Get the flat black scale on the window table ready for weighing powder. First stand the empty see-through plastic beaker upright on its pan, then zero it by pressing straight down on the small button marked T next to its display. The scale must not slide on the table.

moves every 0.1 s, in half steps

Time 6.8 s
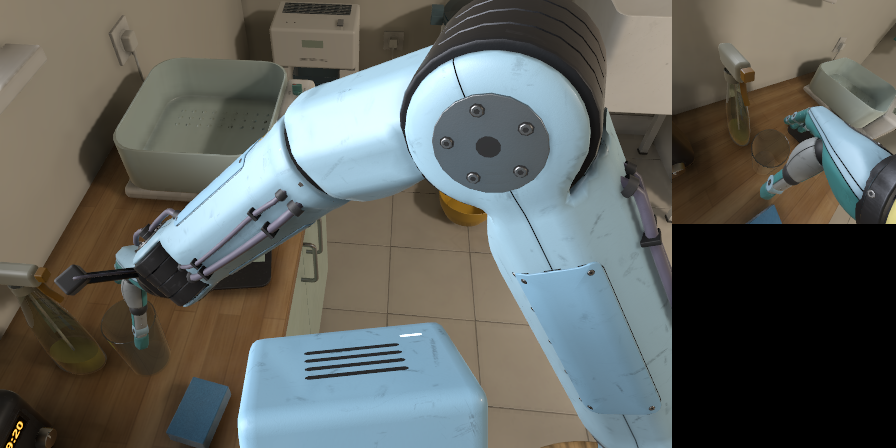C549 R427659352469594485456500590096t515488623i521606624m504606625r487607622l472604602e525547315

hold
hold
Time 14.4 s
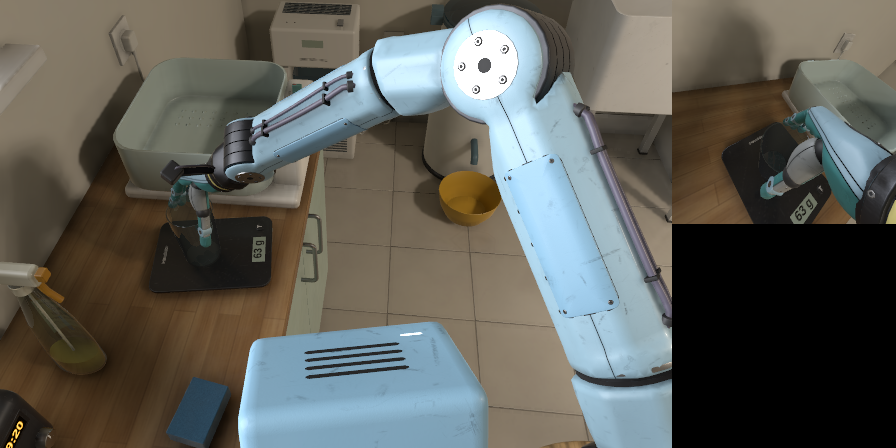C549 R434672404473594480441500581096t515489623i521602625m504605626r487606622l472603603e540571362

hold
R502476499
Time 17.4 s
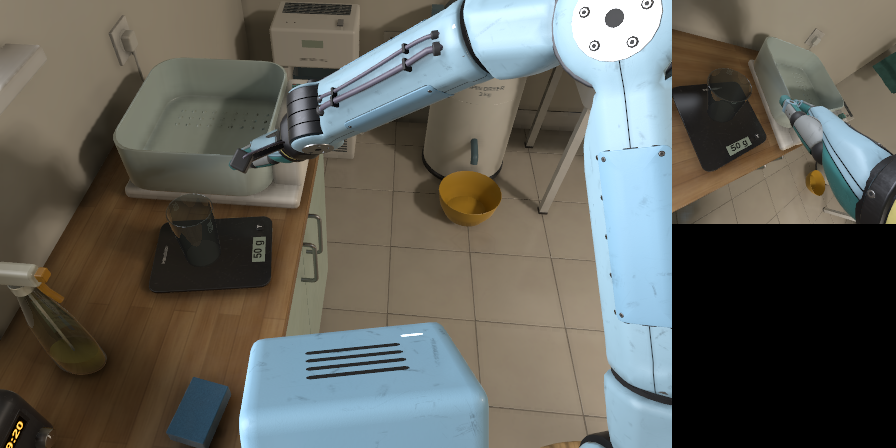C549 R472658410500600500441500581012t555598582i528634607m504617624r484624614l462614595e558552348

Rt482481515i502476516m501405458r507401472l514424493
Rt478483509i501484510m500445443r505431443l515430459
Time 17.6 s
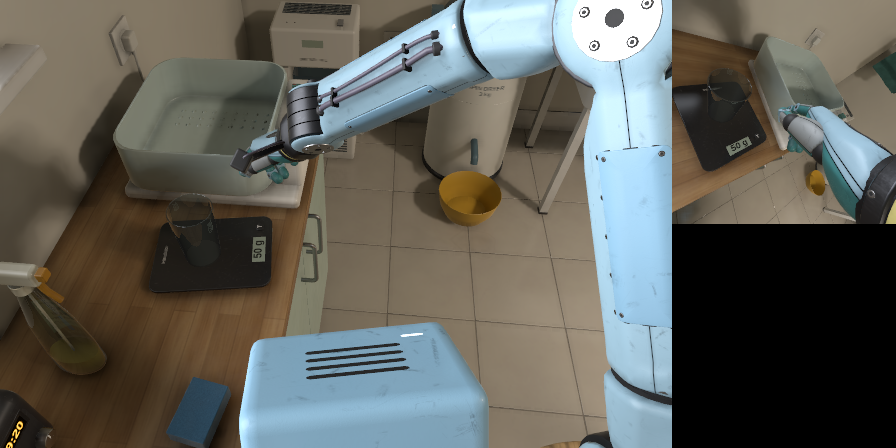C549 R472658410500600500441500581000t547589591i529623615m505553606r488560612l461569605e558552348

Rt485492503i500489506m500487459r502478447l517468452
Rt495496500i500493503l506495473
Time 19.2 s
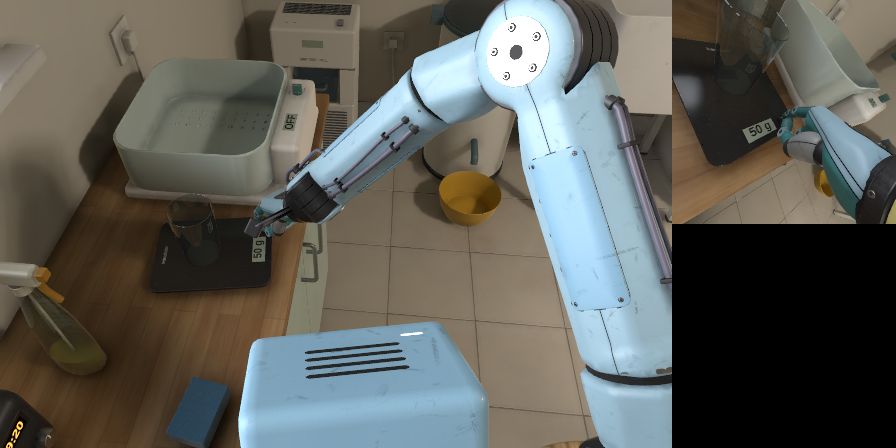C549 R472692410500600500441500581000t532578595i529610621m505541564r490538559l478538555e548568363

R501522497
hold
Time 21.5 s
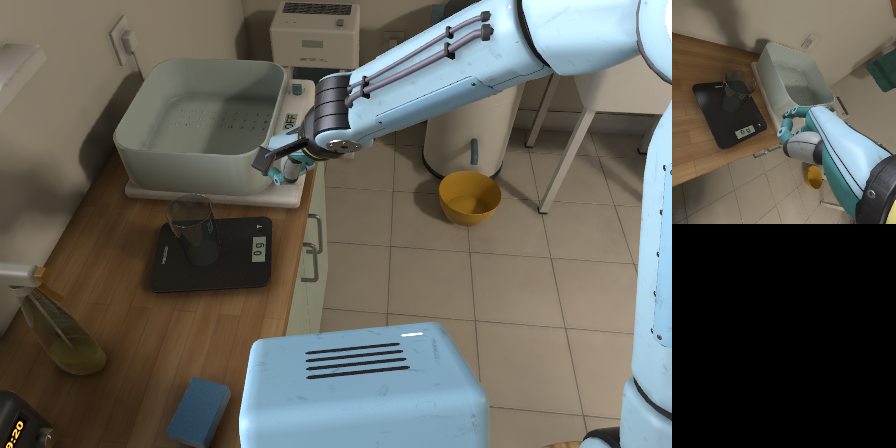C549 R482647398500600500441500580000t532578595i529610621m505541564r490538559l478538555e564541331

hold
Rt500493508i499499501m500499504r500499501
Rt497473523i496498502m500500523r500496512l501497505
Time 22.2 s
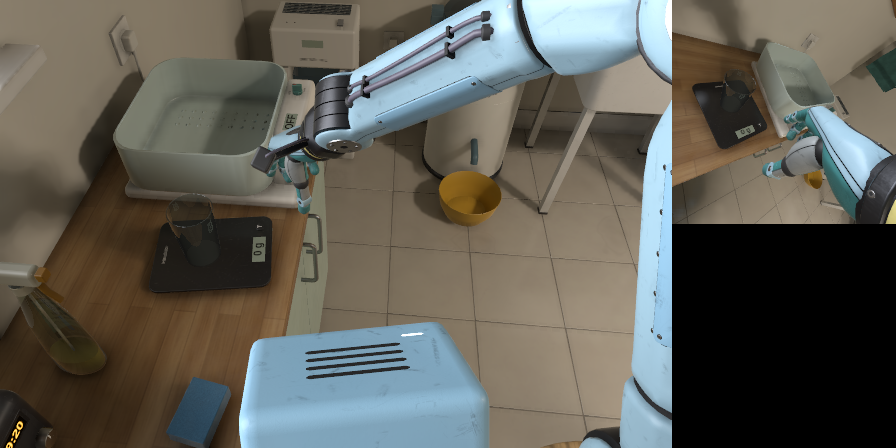C549 R482648398500600500441500581078t519505627i522607624m504588626r487576623l475558606e564541332

Rm500518499l497545497
Rr500510498l500514495
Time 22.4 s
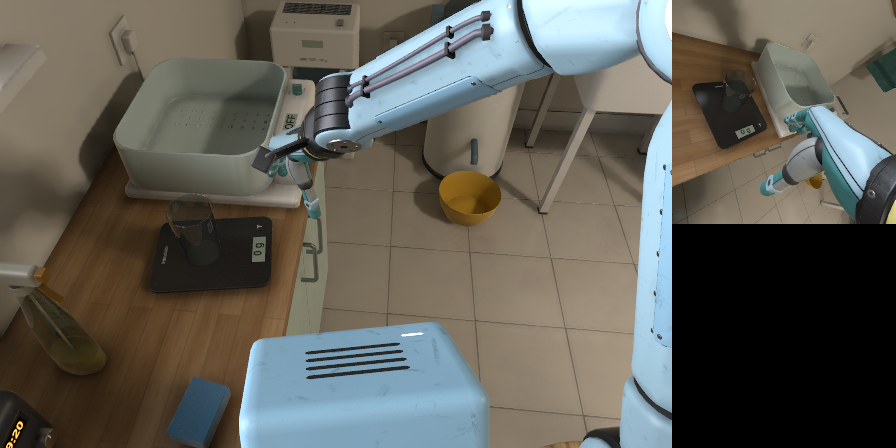C549 R482648398500600500441500581095t516491624i521606624m504598626r487602623l472593608e564541332

Rr500503499l500507496
Rm500502500
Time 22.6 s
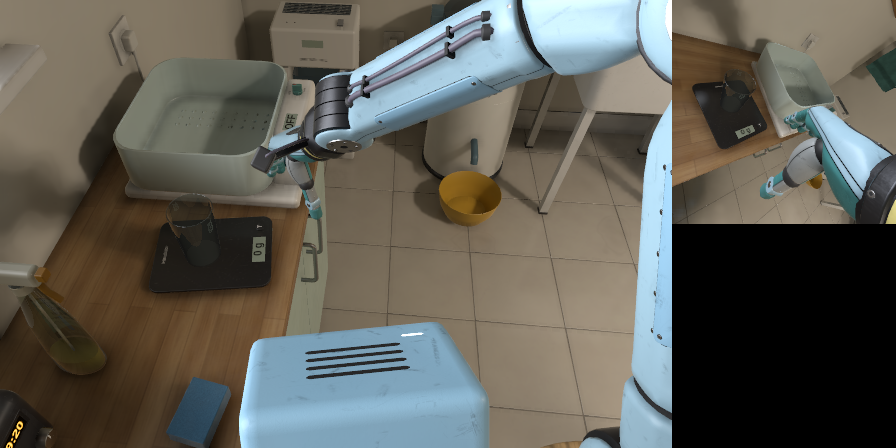C549 R482648398500600500441500581096t515488623i521606624m504606625r488607622l472601604e564541332

hold
hold
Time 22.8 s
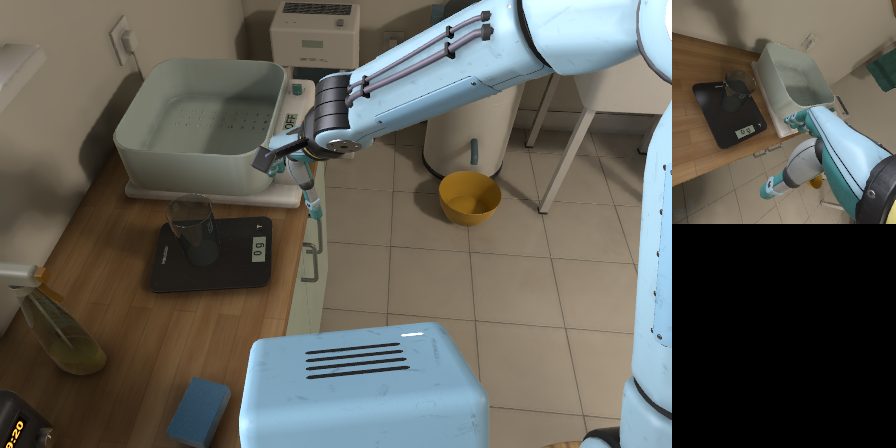C549 R482648398500600500441500581096t515488623i521606624m504606625r488607622l472601604e564541332

hold
hold
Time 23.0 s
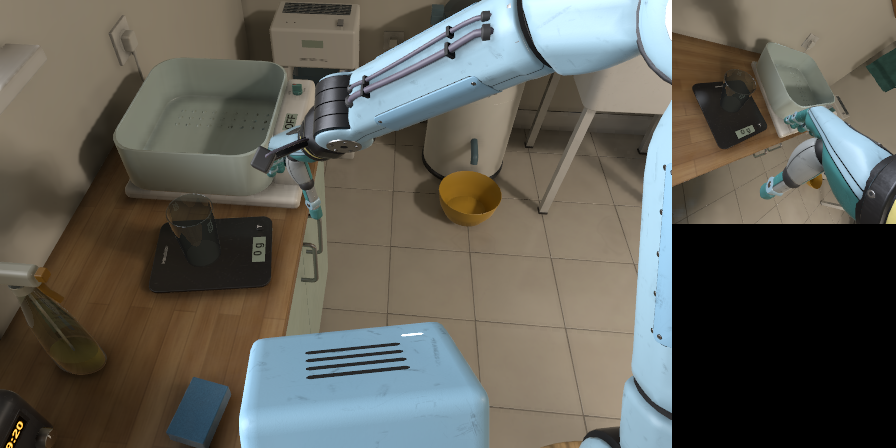C549 R482648398500600500441500581096t515488623i521606624m504607625r488607622l472601604e564541332

hold
hold
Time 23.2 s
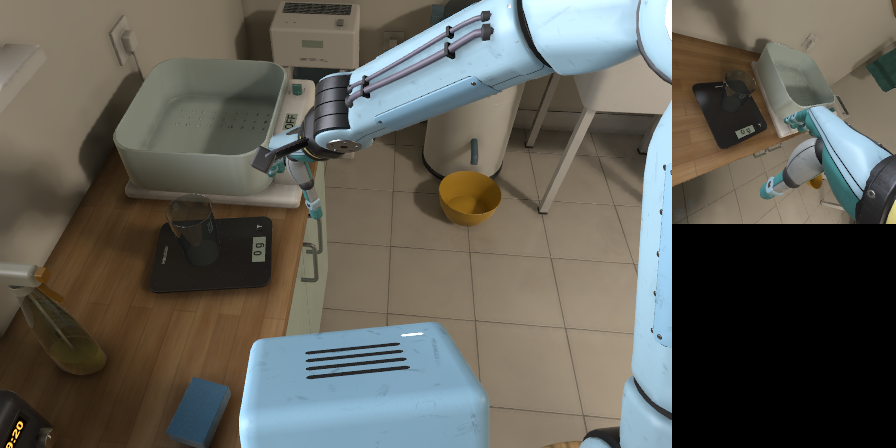C549 R482648398500600500441500581096t515488623i521606624m504607625r488607622l472602604e564541332

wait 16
Rl500502499
done
